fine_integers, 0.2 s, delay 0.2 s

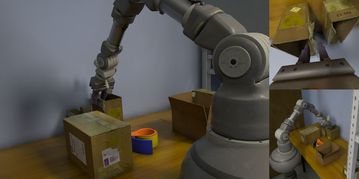R 693 105 168, 57 2 -82, -4 100 0, 31. Camera -308 480 418, 85 -48 -20, -50 -86 -6
69259,10533,16753,-530,25340,169,3087

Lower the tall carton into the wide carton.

70750,10594,13130,-509,25340,165,2802
